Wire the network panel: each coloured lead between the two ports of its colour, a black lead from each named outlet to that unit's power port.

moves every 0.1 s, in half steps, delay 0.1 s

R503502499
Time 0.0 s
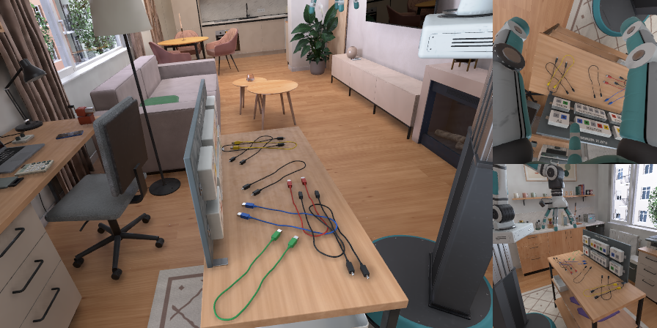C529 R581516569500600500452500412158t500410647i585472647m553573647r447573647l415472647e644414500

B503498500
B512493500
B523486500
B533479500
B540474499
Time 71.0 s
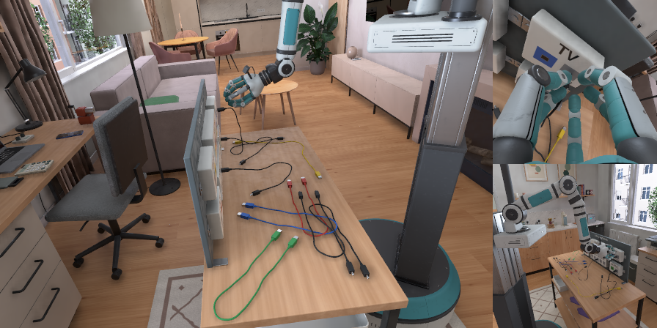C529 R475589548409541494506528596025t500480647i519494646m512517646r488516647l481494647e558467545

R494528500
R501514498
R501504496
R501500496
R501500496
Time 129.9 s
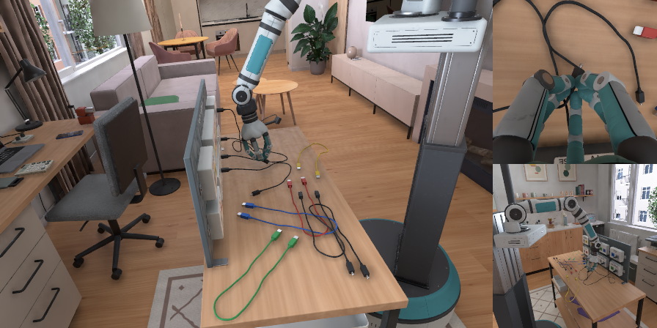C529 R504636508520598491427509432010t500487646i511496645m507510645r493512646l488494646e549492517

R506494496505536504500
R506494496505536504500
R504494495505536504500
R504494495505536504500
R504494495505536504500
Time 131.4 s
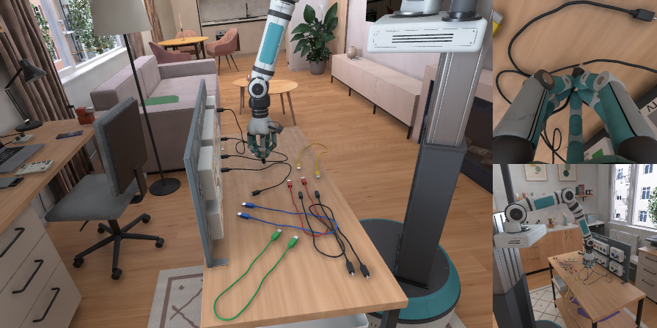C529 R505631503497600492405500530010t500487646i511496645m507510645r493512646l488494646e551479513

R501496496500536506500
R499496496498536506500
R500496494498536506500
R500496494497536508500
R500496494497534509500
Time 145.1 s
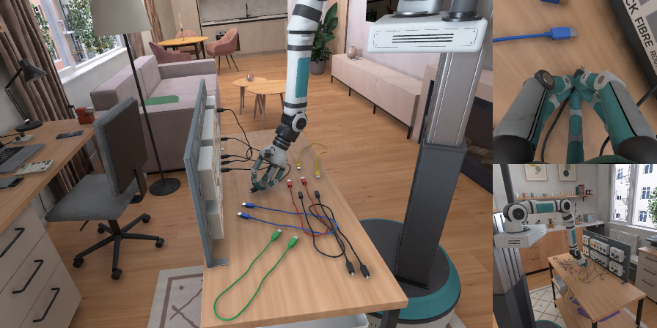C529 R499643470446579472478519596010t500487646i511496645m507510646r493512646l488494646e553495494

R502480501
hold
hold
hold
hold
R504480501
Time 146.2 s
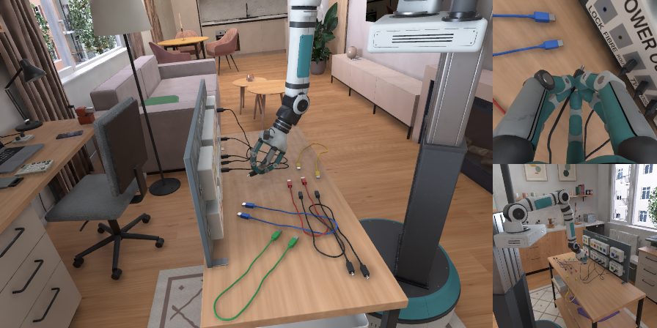C529 R499626471444579475483519597010t500487646i511496645m507510646r493512646l488494646e555478494

R506402524501524503500
R497406526501526503500
R476414525499530502500
R453428523499530502500
R438456514501524503500
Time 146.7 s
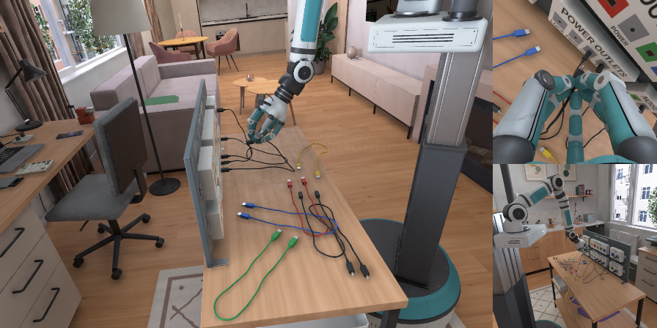C529 R498600478438577489506520598010t500487646i511496645m507510646r493512646l488495646e565455496

R432484505501516503500
R442502500
R457506501500502500500
R478504501
hold
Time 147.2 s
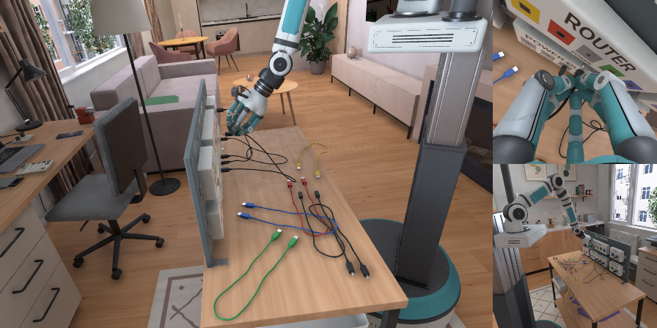C529 R482595480436577497519519596010t500487646i511496645m507510646r493512646l488495646e564456497

hold
hold
hold
hold
hold
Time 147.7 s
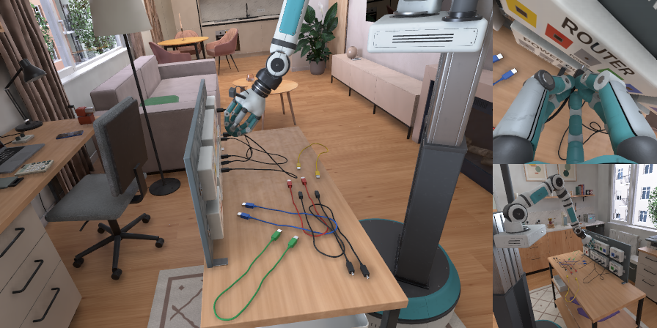C529 R481595480436577497519519596010t500487646i511496645m507510646r493512646l488495646e564456497

hold
hold
hold
hold
hold
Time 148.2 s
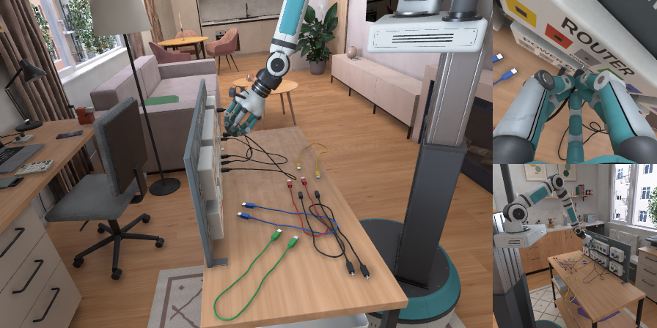C529 R481595480436577497519519596010t500487646i511496645m507510646r493512646l488495646e564456497

R497500501
R493500502
R492500504499498497500
R492502504
R493502502
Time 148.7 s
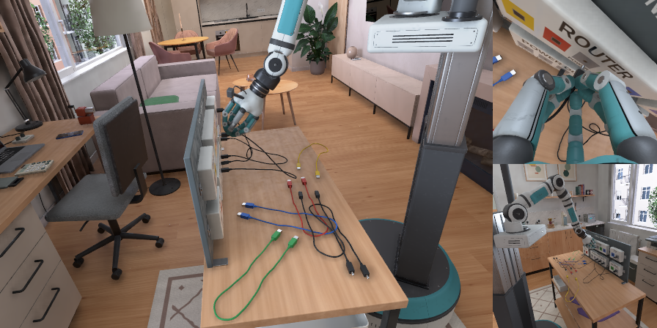C529 R479595480437578496518519596010t500487646i511496645m507510646r493512646l488495646e564457497

R496506501
R496508501
R497506501
R496504501
R494502500
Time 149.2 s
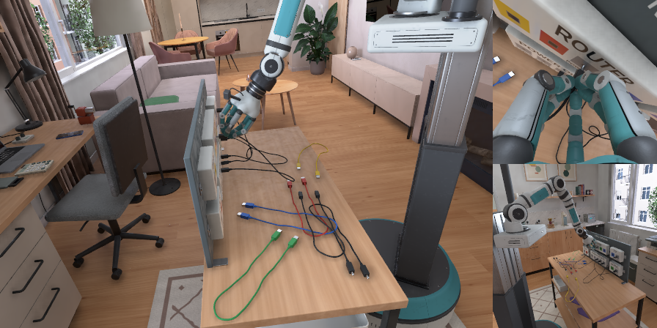C529 R477596480437578496518519596009t500487646i511496645m507510646r493512646l488495646e562458498

R494500500
hold
Rr502496498
hold
hold
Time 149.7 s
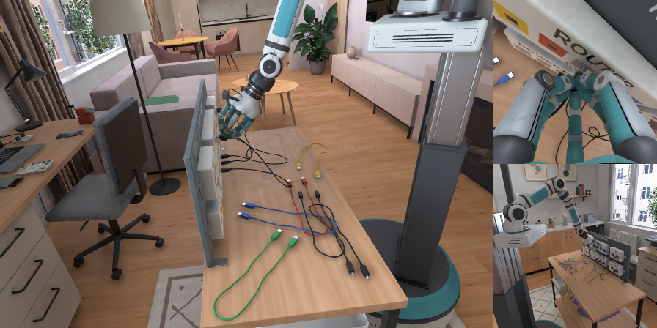C529 R476596480438578496518519596009t500488646i511496645m507509645r492512646l487495646e562459498

hold
hold
hold
hold
hold
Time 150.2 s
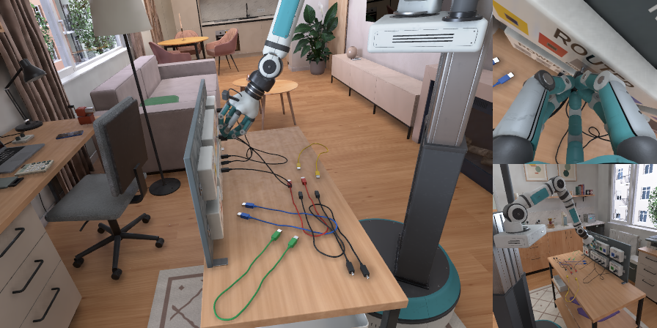C529 R476596480438578496518519596009t500488646i511496645m507509645r492512646l487495646e562459498

hold
hold
R500498500
R500496500
hold
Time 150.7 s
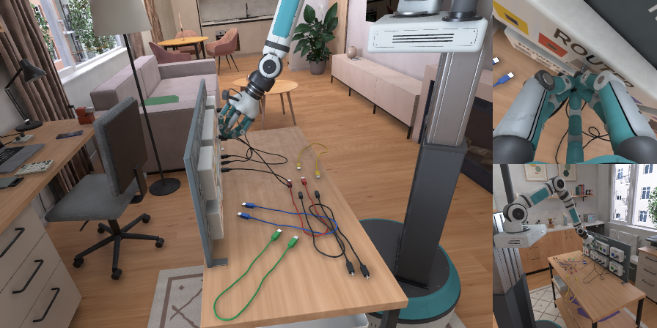C529 R476596480438578496518519596009t500488646i511496645m507509645r492512646l487495646e562459498

hold
hold
hold
hold
hold
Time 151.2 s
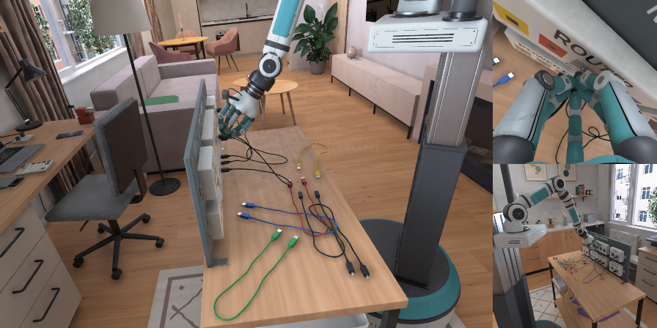C529 R476596480438578496518519596009t500488646i511496645m507509645r492512646l487495646e562459498

hold
R499498502501500504500
R499498502499500515500
R502500501497500525500
R502500501497500531500
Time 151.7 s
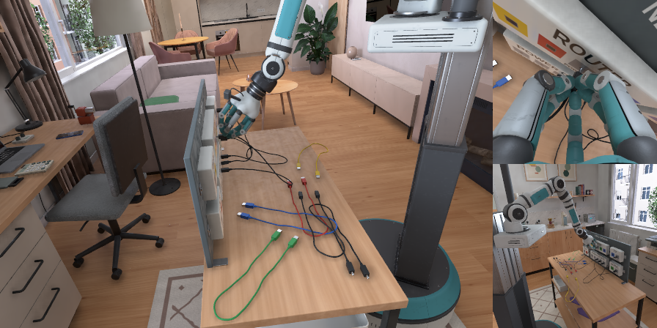C529 R476596480434575496517520596009t500488646i511496645m507509645r492511646l487495646e562459497

R502500501498500533500
R500498500498500535500i498501500m499498499
R499498502496500535500
R499498502496500535500
R497500501497500533500i498501499
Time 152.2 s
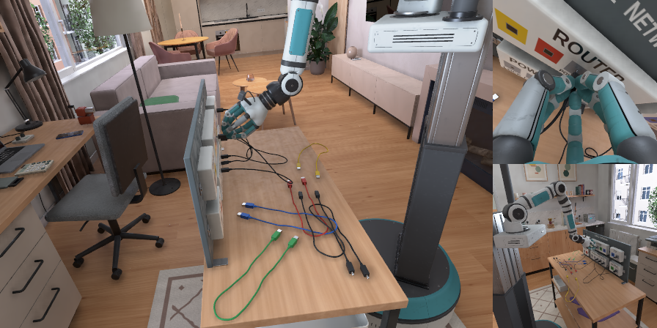C529 R477595480414551494510527596009t500488645i511496645m506509645r492512646l486496646e560466494

R496500501499500521500
R492498499
R487496500
R483494500
R479494499
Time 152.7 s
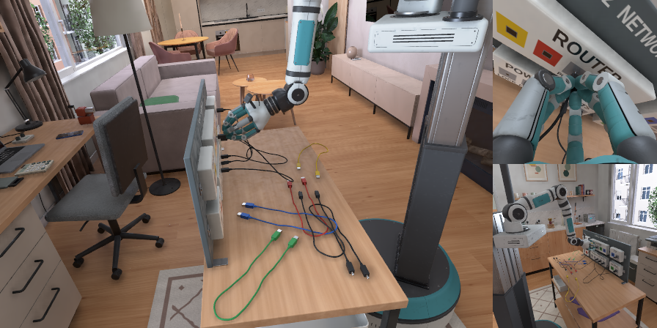C529 R477595480409542494507528596009t500488645i511496645m506509645r492512646l486496646e558472493

R477494498
R475494499l505501498
R471492498
hold
hold
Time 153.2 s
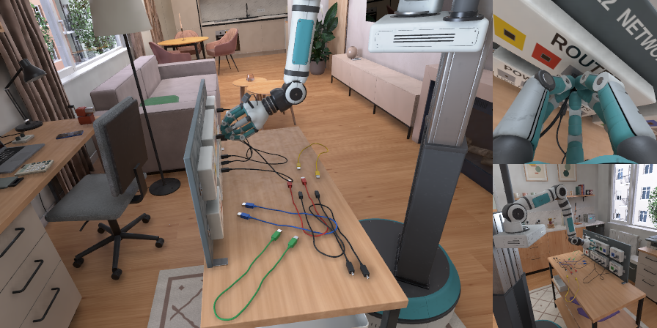C529 R476595480410543494507528596009t500488645i511496645m506509645r492511646l486495646e558472493

R478496501
hold
hold
R483496500
R489496500
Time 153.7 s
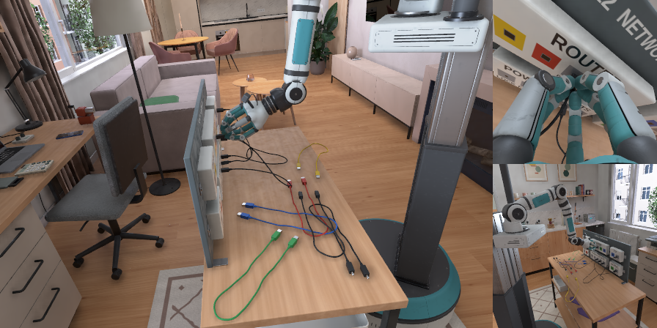C529 R476595480410543494507528596009t500488645i511496645m506509645r492511646l486495646e558472493

R493498502
R497498501
R501498503
R506498502
R508496503t500499500i501500500m500500499r501499499l502502499
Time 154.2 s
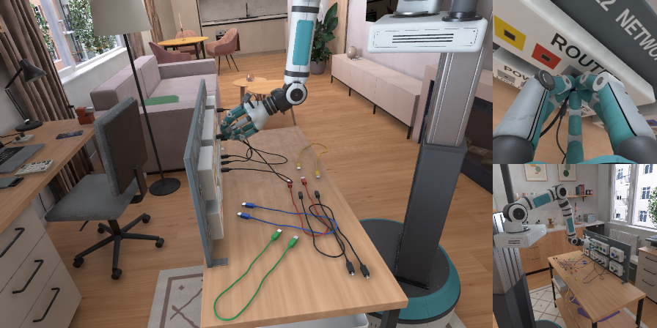C529 R476595480409541494506528596008t500488645i511496645m506509645r493511646l486494646e558472493

R508494503t500495501i505498501m503504501r497503500l497500500
R508492503t500492501i508497501m505507501r496506501l493499501
R508492501r496506501
R513486500
R518480502
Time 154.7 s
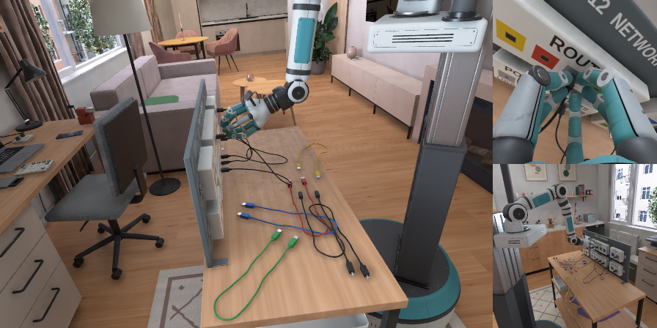C529 R477593480409541494506528596022t500480646i518494646m511515646r489515646l482494647e558470493

R530474505
R541472504
R552472504i501500500
R558476504
R554482505
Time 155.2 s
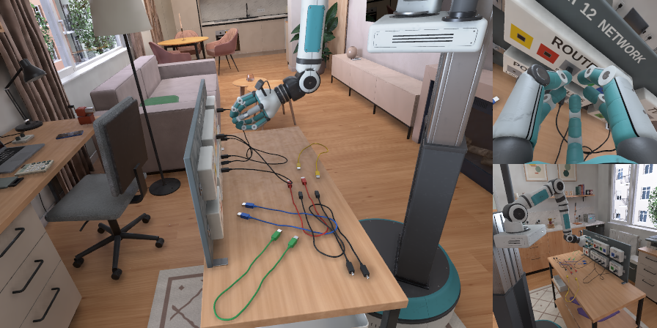C529 R487586481409541494506528596024t500480647i519493646m512516646r488517646l481494647e562462492

R543486505
R525494503
hold
R504502501
hold
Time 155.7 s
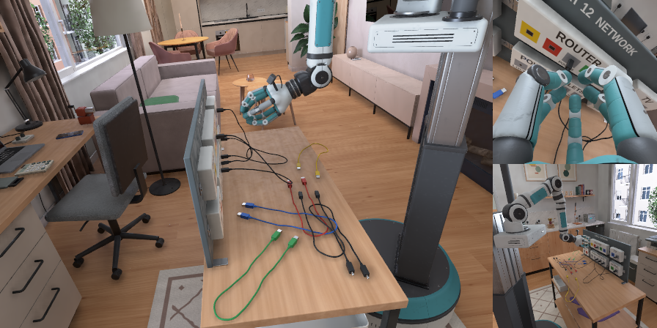C529 R494583481409541494506528596024t500480647i520493646m512516646r488517646l481494647e565458491

hold
B498503500
B495508500
B491513500
B488519500
B485524500
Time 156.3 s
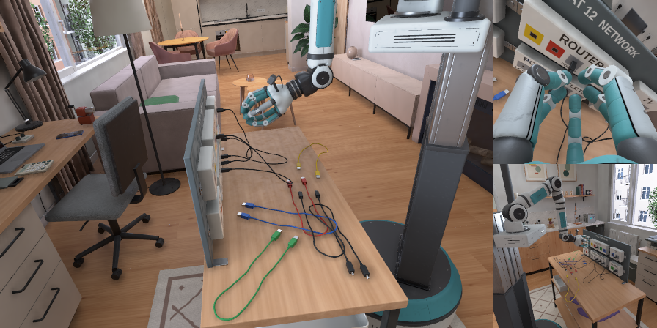C529 R495583478409541494506528596024t500480647i520493646m512516646r488517646l481494647e566458487

B482528500
B479532500
B477535499
B476537499
B475539500
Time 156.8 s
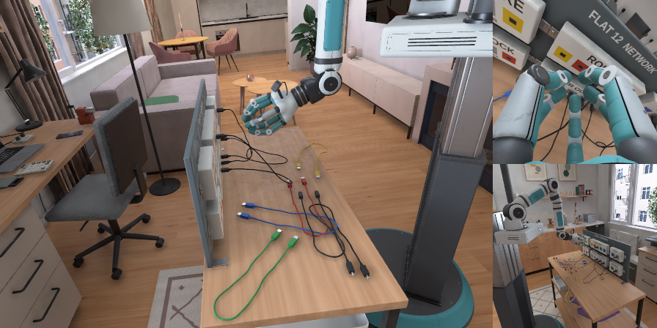C529 R496583459409541494506528596024t500480647i520493646m512516646r488517646l481494647e567458468

B474540500
B474541500
B474540500
B475539500
B476537500
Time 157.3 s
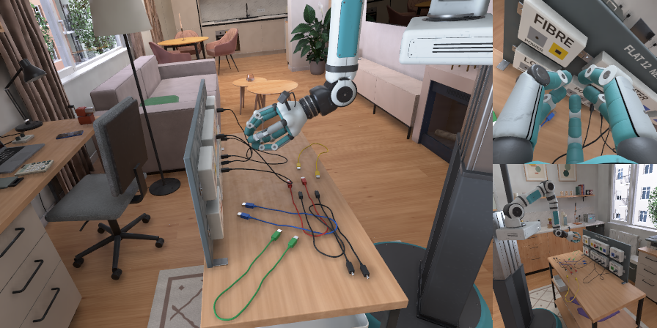C529 R498583433409541494507528596024t500480647i520493646m512516646r488517646l481494647e568458443

B478534500
B480530500
B482527500
B485522500
B489517500
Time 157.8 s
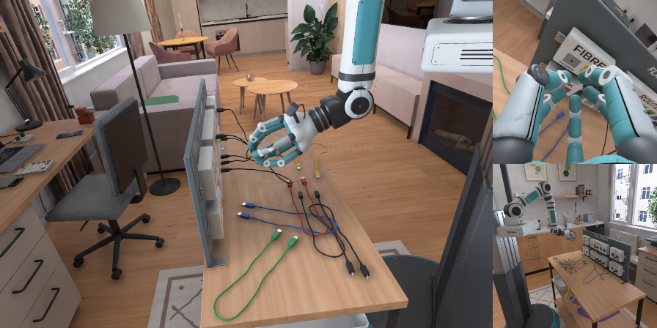C529 R499583412409541494507528596024t500480647i520493646m512516646r488517646l481494647e570458421

B493512500
B496507500
hold
hold
hold
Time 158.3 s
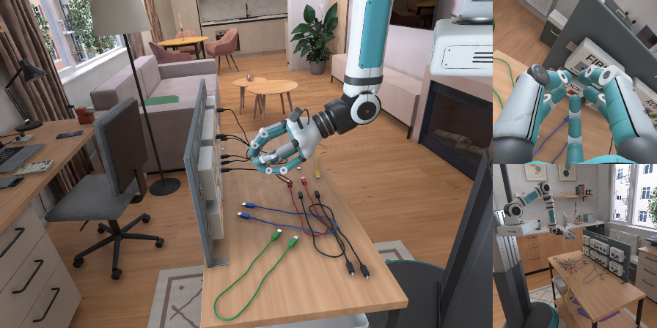C529 R500583405409541494507528596024t500480647i520493646m512516646r488517646l481494647e570458415

hold
hold
R518490498498508499500
R533480497495520496500
R534488493492534493500
